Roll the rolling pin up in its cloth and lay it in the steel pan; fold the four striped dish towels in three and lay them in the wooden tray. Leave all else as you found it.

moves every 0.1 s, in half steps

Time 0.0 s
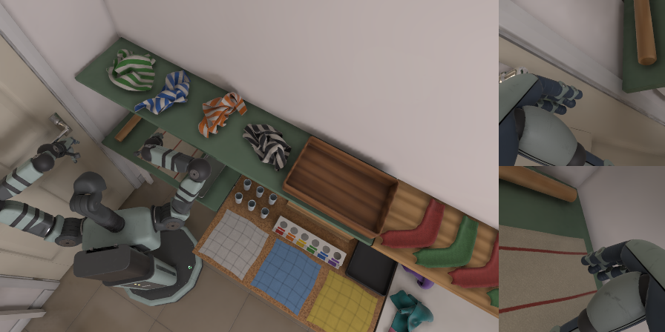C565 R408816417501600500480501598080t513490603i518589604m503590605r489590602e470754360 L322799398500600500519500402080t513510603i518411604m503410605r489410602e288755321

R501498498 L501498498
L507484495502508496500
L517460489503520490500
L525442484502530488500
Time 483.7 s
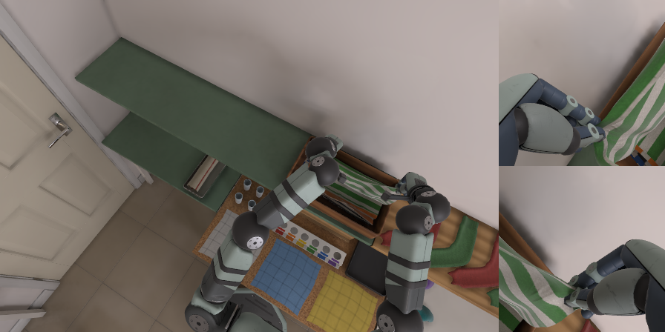C565 R625692323503600506544493590000t510538605i518541605m504541607r490538602e596672237 L576694350504600505436507424000t515467605i518456606m504464604r489462602e515672284

hold
hold
hold
hold
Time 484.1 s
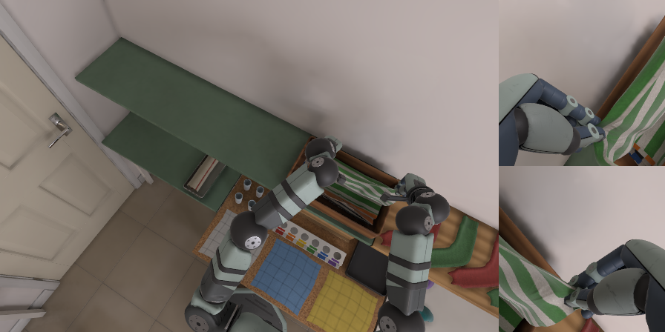C565 R624693322503600505544494590000t510538605i518541605m504541607r490538602e597671237 L576695349504600504436506424000t515467605i518456606m504464604r489462602e514671285

hold
hold
R497502494 L497500494
hold
hold
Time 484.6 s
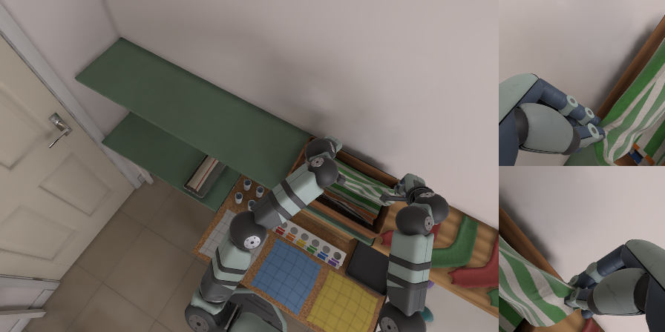C565 R624693322503600505544494590000t510538605i518541605m504541607r490538602e597671237 L576695349504600504436506424000t515467605i518456606m504464604r489462602e513671285

hold
hold
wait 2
R499514488 L496514491
R498526483 L496526486
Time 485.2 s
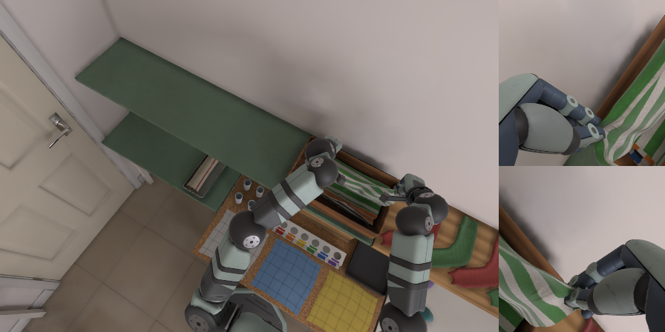C565 R624694322503600505544494590000t510538605i518541605m504541607r490538602e599670235 L576696349504600504436506424000t515467605i518456606m504464604r489462602e511671285

R497530480 L496532482
R494530481 L497530480501500498500
R498530483503500499500 L498528483
R498528487e534502475 L498528487504500497500
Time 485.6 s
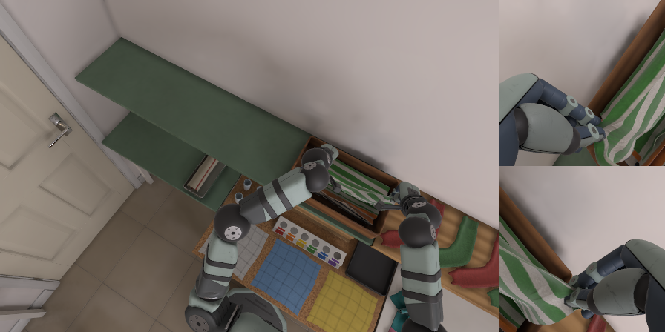C565 R624700319503600505544494590000t510538605i518541605m504541607r490538602e609669228 L575702346504600505436506424000t515467605i518456606m504464604r489462602e503671289

R502528496505500498500e525504488 L501530498504500497500
R505528507505500498500 L503528506505500496500
R507530513505500498500 L505528512505500496500
R509528514506500497500 L507528513505500496500
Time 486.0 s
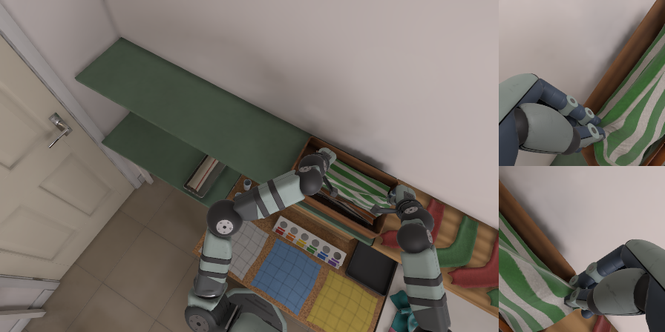C565 R624706320504600509544490589000t510538605i518541605m504541607r490538602e614670226 L576708346507599508436510424000t515467605i518456606m504464604r489462602e498674293

R509526514506500497500 L507526513505500496500
R509526514 L507524513505500496500
R510524515503500499500 L509522514
R511522517 L509522516503500499500
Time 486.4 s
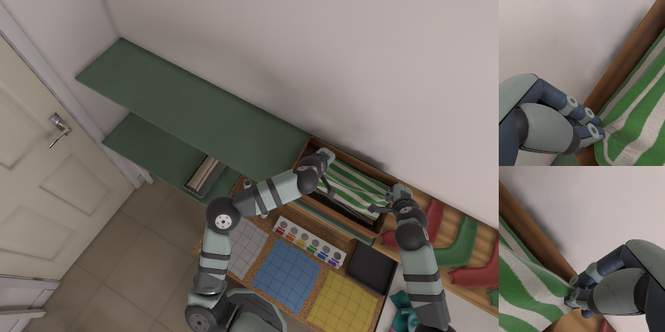C565 R627713324506599513543486589000t510538605i518541605m504541607r490538602e617673227 L578714350510599511437514424000t515467605i518456606m504464604r489462602e498677296

R512522520503500499500 L509522516
R510524519 L509522516
R511524517501500498500 L509520516
R511522517 L509520516
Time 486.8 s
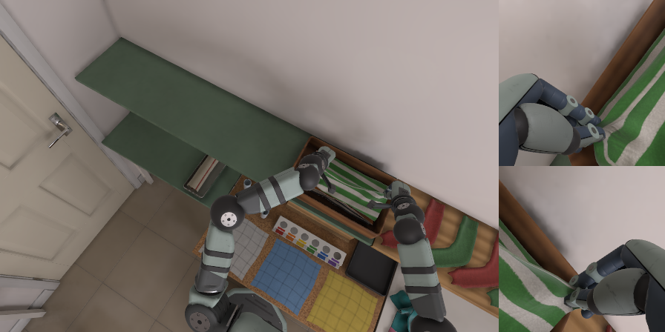C565 R629718329507599514543485589000t510538605i518541605m504541607r490538602e617676231 L581719355510599511436515424000t515467605i518456606m504464604r489462602e500680298

R509522516 L508520518
R510522519500500500500 L508518518
R510522519 L509518516
R513522518497500501500 L509518516499500502500
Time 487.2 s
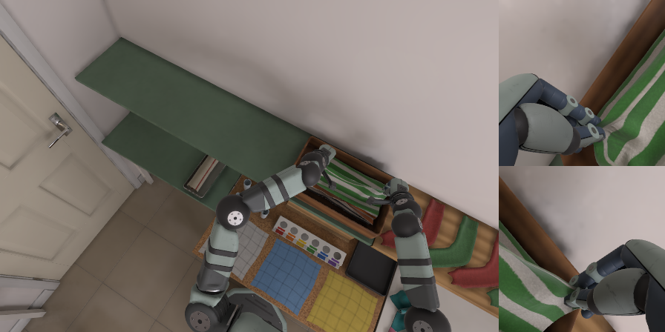C565 R632723333507599513543485589000t510538605i518541605m504541607r490538602e616680235 L583723359510599511437515424000t515467605i518456606m504464604r489462602e504683299

R511520517 L509520516
R510520519497500501500 L511518517497500501500
R510522519496500503500 L511516517496500503500
R510520519496500503500 L509516514495500504500
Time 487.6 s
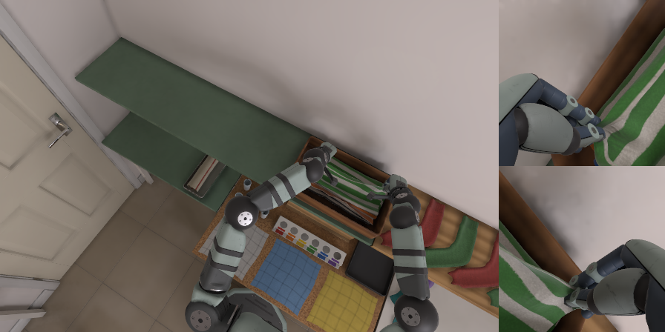C565 R634727337506599511543487589000t510538605i518541605m504541607r490538602e613684241 L585727363509599509436513424000t515467605i518456606m504464604r489462602e510686299

R508512511 L505510507
hold
R498498492500500500500
hold
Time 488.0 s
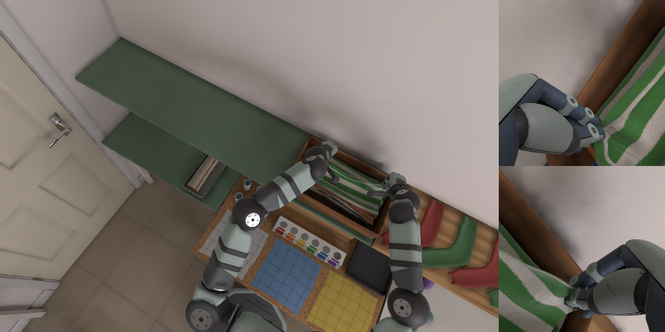C565 R636729340505599510543489590000t510538605i518541605m504541607r490538602e612687244 L587729365507599508436510424000t515467605i518456606m504464604r489462602e513687299

L496498495
hold
L497502501
hold
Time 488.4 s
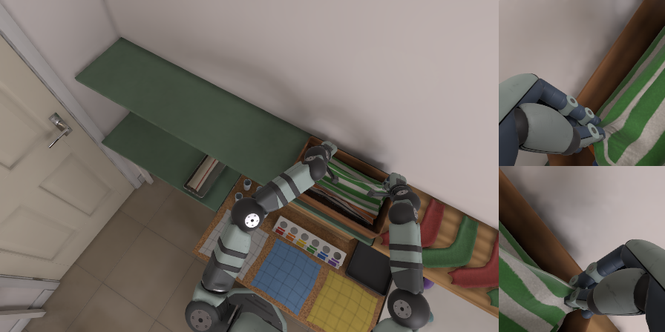C565 R635729340505599510543489590000t510538605i518541605m504541607r490538602e612687244 L586729365507599508436511424000t515467605i518456606m504464604r489462602e513687299

hold
hold
R498498495
L497498496
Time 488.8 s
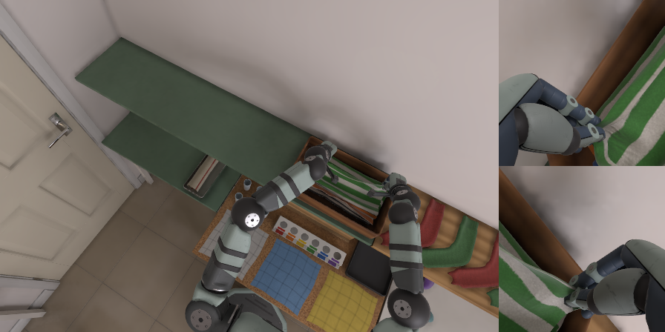C565 R635729340505599510543489590000t510538605i518541605m504541607r490538602e612687244 L586729365507599508436511424000t515467605i518456606m504464604r489462602e513687299

Rt506527486i497484492m501490494r499502501 Lt502471485i497520490m500503497r500498501
Rt504510495i499497498m500501497r499509501 Lt499489494i499504497m499491500r500492501
Rt503489499i500513500m500512499r499517501 Lt498510499i499488500m500480502r498479501
Rt503481500i500519500m501517499r500517500 Lt498519500i499482500m500478502r500480500
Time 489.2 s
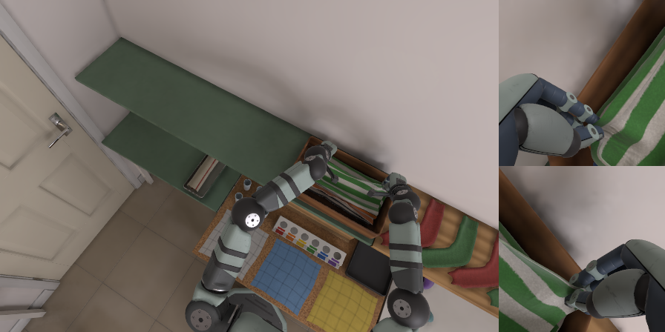C565 R635729340505599510543489590000t510538604i518542605m502544606r489543602e612687244 L586729365507599508436511424000t515465604i518454606m503459604r489457603e514687299

Rt503478500i499519499m502516499 Lt498522501i499481499m501484501
Rt501486500i499511500m501510500r501508499 Lt499513500i500490499m501489500r501491499
Rt500495500i499503500m500504500 Lt500504500i500497499
Rt499500500r500503500 Lm500497500
